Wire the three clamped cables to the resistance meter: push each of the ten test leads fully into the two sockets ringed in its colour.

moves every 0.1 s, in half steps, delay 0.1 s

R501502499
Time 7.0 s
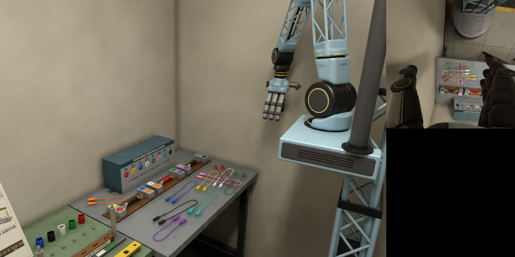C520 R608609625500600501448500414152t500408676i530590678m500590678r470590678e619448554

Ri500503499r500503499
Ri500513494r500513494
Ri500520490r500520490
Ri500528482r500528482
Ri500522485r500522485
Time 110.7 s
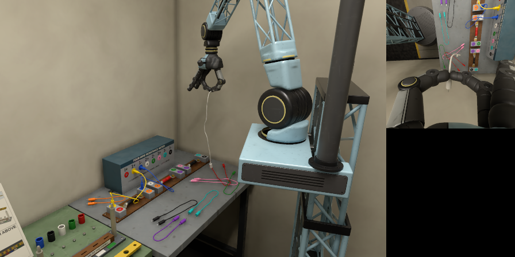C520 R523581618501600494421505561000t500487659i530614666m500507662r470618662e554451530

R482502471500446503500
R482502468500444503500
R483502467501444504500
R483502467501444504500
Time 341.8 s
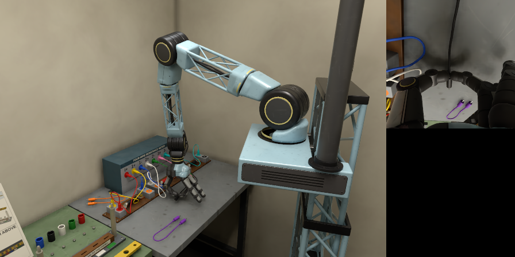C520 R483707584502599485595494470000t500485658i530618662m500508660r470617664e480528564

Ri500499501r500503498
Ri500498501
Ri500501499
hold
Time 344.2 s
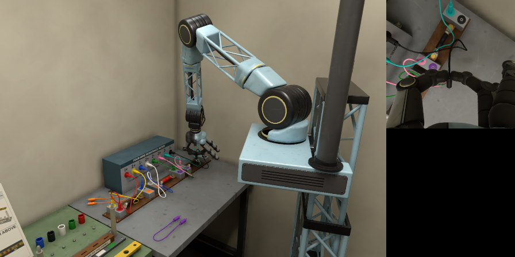C520 R507680653505594534599498490000t500485658i530617663m500508660r470615665e503511580

R517498552550500498500e544524549
R516502553551498500500
R517502557554498500500
R521502562555500499500
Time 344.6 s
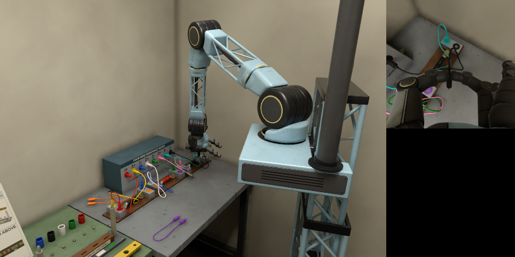C520 R511680665507577563599500490000t500485658i530617663m500508660r470615665e513516590

R521502565555500499500
R522502569554498497500
R525504572551498497500
R525510572547500498500e475614517
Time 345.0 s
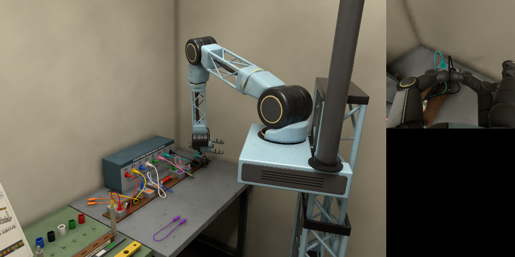C520 R517679682507545589600502491000t500485658i530617663m500508660r470615665e511533596

R521518568540500499500e485608516
R510526553526498498500t500504498m500495497
R505530536
R502522517503500500500t500505498i500498501m500493496r500504496
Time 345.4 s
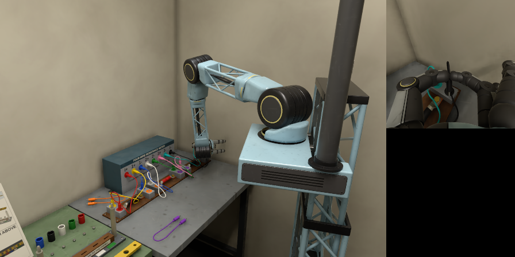C520 R521683696507524597600502492000t500486658i530617663m500507660r470615665e508553600

hold
Rt500506497i500498502m500491495r500504497
hold
Rt500507496i500498502m500490494r500504497
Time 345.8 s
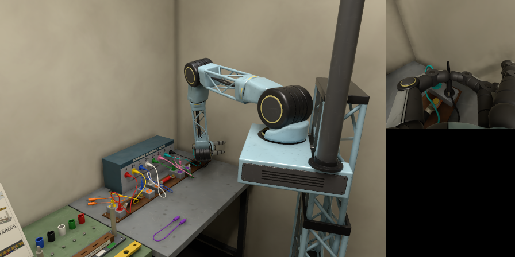C520 R521685697508524597600503491000t500486658i530616664m500507660r470615665e509557601

Rm500489493
Ri500498501m500488493r500499501
Rt500508495i500496503m500487492r500497503
Ri500494504r500495504
Rt500509495i500492505m500486491r500495504
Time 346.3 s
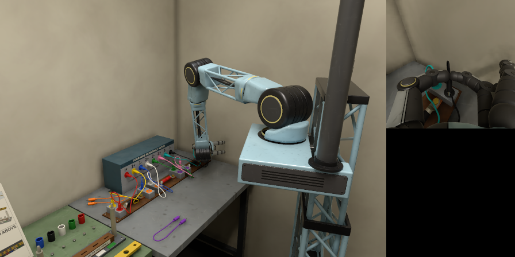C520 R521685697508524597600503492000t500486658i530613666m500507660r470618663e509557601

R499498501503500500500m500485491r500496503
R493500507516500499500t500510494i500494503m500485490r500496502
R488502514527500500500i500493504m500484490r500497502
R485504513534500499500t500511494i500493504m500483489r500498501
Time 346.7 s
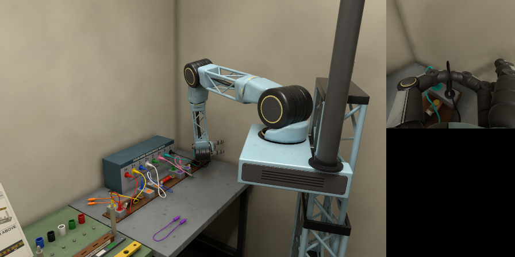C520 R521685698508522597600503492000t500486658i530606671m500507660r470612667e508560601

R485502513535500500500i500494503r500494503
R491508505524500500500t500512493m500481488r500495503
R496516501m500480487r500495503
R500518500t500513492m500480486r500495503
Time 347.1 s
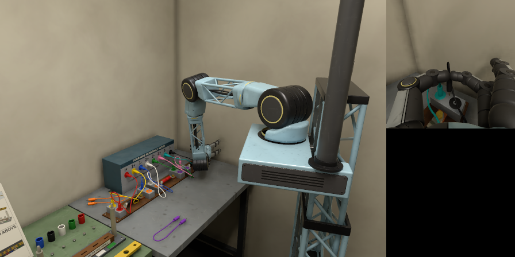C520 R518685701508500600600505492000t500487658i530598675m500507661r470606671e506575600

R503518497i500499500
R515512492
R527504489i500498501r500498501
R535498488
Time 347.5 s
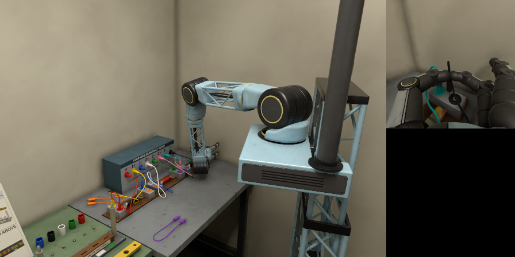C520 R519689700508498600600504492000t500487658i530596675m500507661r470601674e507579600

R533498486
R533500486r500498501
R530500489
R520500493
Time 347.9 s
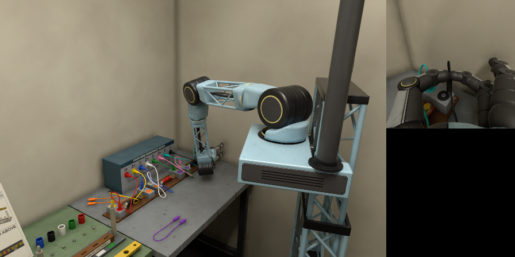C520 R526688697508498600600504492000t500487658i530595676m500507661r470600674e508579601

R506498497
R488496505
R474492510
R467486514
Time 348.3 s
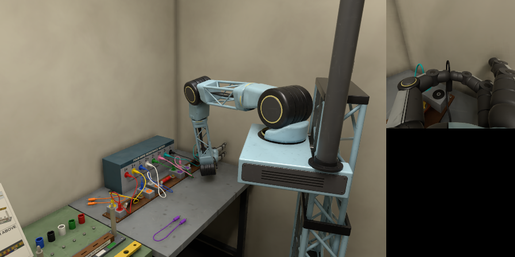C520 R527688697508498600600504492000t500487658i530595676m500507661r470599675e509578602

R468484513
R480488507
hold
hold
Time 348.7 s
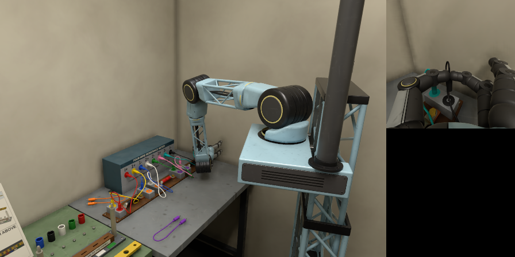C520 R522686699508498600600504492000t500487658i530595676m500507661r470599675e507576601

hold
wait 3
R501506499
R504510496499500501500
R503514497
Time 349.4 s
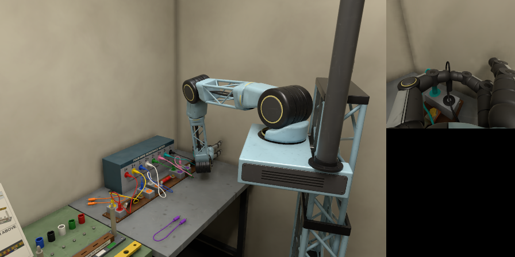C520 R522686699508498600600504492000t500487658i530595676m500507661r470599675e507576601

R499512499
R489508497
R478502493e485502489
R472500493
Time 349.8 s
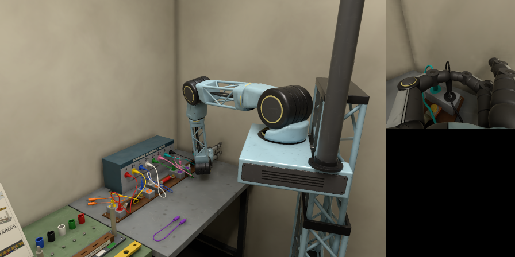C520 R520688698508499600600505492000t500487658i530595676m500507661r470599675e507578601

R471500491
R474500492
R476500492
R485500495
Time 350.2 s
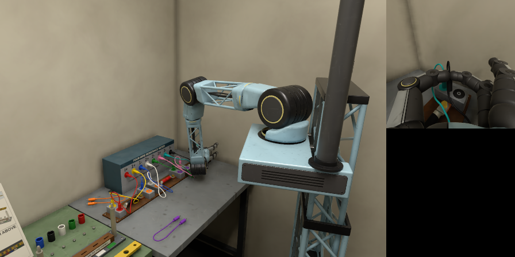C520 R515688697508499600600505492000t500487658i530595676m500507661r470599675e504578598

R496500498
R512498505
R525496507
R532494509
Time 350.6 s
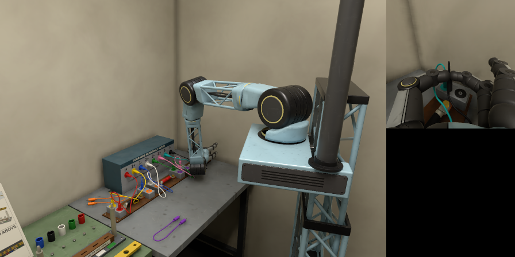C520 R514688697508499600600505492000t500487658i530595676m500507661r470599675e504578598

R532492509
R525488507
R517484504
R507488502
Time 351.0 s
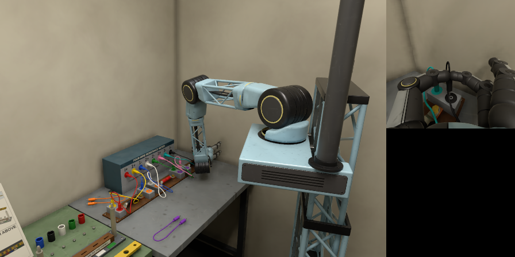C520 R520687698508499600600505492000t500487658i530595676m500507661r470599675e506577600

hold
R500500500
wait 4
R513502496
R526506493501500499500
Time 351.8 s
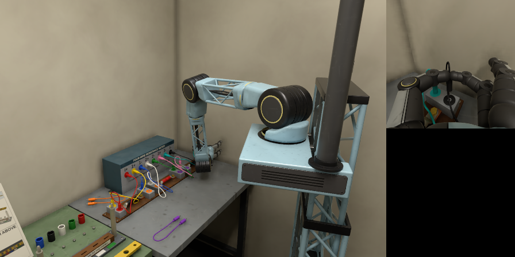C520 R521685699508499600600505492000t500487658i530595676m500507661r470599675e507575600

R531508493
R524508494
R516510497
R507512499
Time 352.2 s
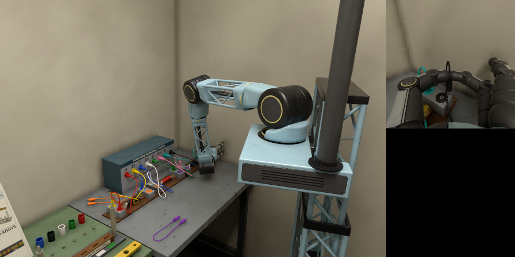C520 R527687697508498600600504492000t500487658i530595676m500507661r470599675e508577601

R496510501
R489504502
R484500503
R480500505
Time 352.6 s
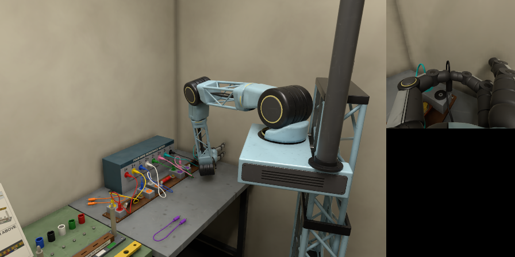C520 R526689697508498600600504492000t500487658i530595676m500507661r470599675e509579601

R480500505
R481500503
R487500504
R491500502
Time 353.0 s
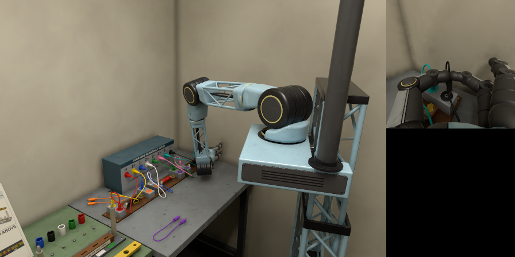C520 R522689698508498600600504492000t500487658i530595676m500507661r470599675e508579601

hold
hold
hold
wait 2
R489500497
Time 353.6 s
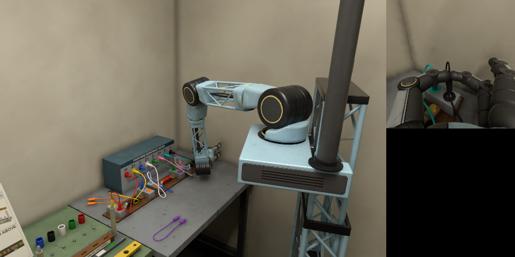C520 R521689699508498600600504492000t500487658i530595676m500507661r470599675e507579601

R476498495
R468498494
R466500495
R466500493
